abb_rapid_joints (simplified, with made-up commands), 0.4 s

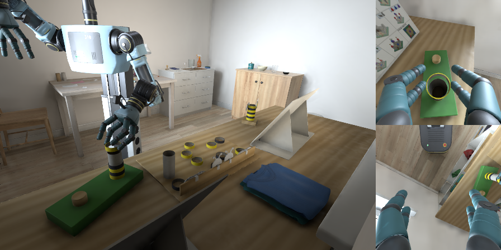R joints 130 1 -114 67 -45 88 147, 474 29 425, 0 0 -100, 0 100 0, 112, tips 19 -66 131, 19 66 131, -19 66 131, -19 -66 131. L joints -9 19 31 113 50 -69 58, 495 413 175, 77 -17 -62, -22 -98 0, 47, tips 19 32 131, 19 -32 131, -19 -32 131, -19 32 131. Torso joints 740. Base. Camera 959 823 478, -88 -28 -39, -32 95 3
T_ROB_R: MoveAbsJ [130.2,1.0,-114.4,67.3,-44.5,88.1,146.5], v10, fine, tool0;
T_ROB_R: g_MoveTo 111.7;
T_ROB_R: Set_thumb [18.6,-65.8,131.2];
T_ROB_R: Set_index [18.6,65.7,131.2];
T_ROB_R: Set_middle [-18.6,65.7,131.2];
T_ROB_R: Set_ring [-18.6,-65.7,131.2];
T_ROB_L: MoveAbsJ [-8.6,19.2,30.8,113.1,50.2,-68.8,57.8], v10, fine, tool0;
T_ROB_L: g_MoveTo 47.2;
T_ROB_L: Set_thumb [18.6,31.8,131.1];
T_ROB_L: Set_index [18.6,-31.6,131.3];
T_ROB_L: Set_middle [-18.6,-31.6,131.1];
T_ROB_L: Set_ring [-18.6,32.0,131.2];
Set_torso [740.4];
Set_base [0.0,0.0,0.0];

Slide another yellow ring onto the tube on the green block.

T_ROB_L: MoveAbsJ [-9.3,18.4,30.4,111.3,50.4,-66.8,55.7], v30, fine, tool0;
T_ROB_L: g_MoveTo 46.7;
T_ROB_L: Set_thumb [18.6,31.8,131.3];
T_ROB_L: Set_index [18.6,-31.9,130.7];
T_ROB_L: Set_middle [-18.6,-30.8,131.0];
T_ROB_L: Set_ring [-18.6,30.2,131.2];
